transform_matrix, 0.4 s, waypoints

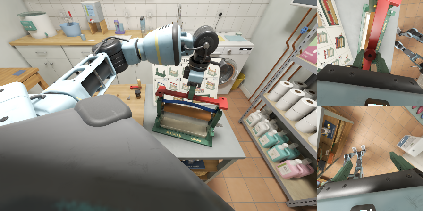R 307 -344 328, -1 0 -100, 0 -100 0, 110. L 502 232 247, 0 0 -100, -89 -46 0, 34. Base. Head 45 46. Camera 124 57 577, 50 49 -72, 70 -71 0
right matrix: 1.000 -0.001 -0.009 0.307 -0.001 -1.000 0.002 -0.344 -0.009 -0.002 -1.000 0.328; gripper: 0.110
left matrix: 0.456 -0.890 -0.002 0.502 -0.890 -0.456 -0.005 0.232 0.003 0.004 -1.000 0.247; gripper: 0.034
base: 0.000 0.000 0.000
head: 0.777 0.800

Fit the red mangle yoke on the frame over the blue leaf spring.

right matrix: 1.000 -0.001 -0.009 0.307 -0.001 -1.000 0.003 -0.344 -0.009 -0.003 -1.000 0.328
left matrix: 0.456 -0.890 -0.002 0.502 -0.890 -0.456 -0.004 0.232 0.003 0.004 -1.000 0.240; gripper: 0.024
head: 0.775 0.800
